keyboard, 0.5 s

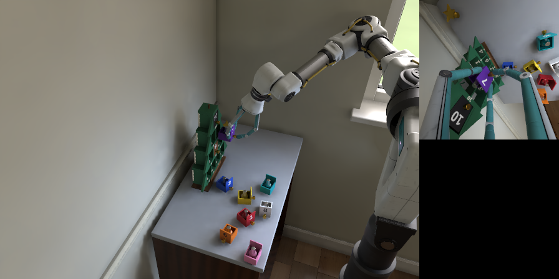R 87 916 1127, -35 93 11, 12 17 -98, 36, tips 0 -26 200, 13 9 199, -26 17 202. Base. Camera 1912, -1 64 77, 100 1 0

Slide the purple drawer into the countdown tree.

> a15 r1 w7 i2 q2 x15
